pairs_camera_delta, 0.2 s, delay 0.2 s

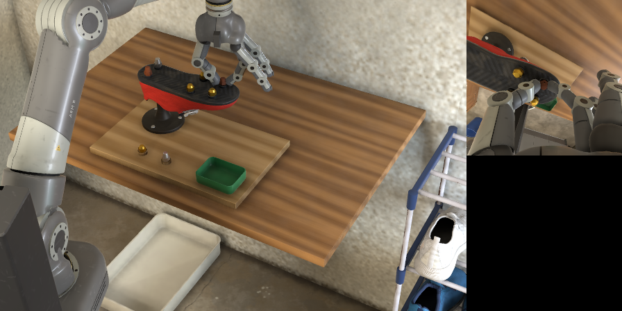R -24 -184 1822, 4 77 64, 99 5 -11, 11, tips 0 -19 175, 30 105 171, 0 15 177, -30 106 171. Camera 1211, -3 -77 -64

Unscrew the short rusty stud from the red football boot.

position x=+1 y=-2 z=+0 rotation rx=-1.0 ry=-27.6 rz=-22.4 thumb thumb_x=+0 thumb_y=-2 thumb_z=+0 index index_x=+0 index_y=+2 index_z=+0 middle middle_x=+0 middle_y=+1 middle_z=+0 ring ring_x=+0 ring_y=+1 ring_z=-1
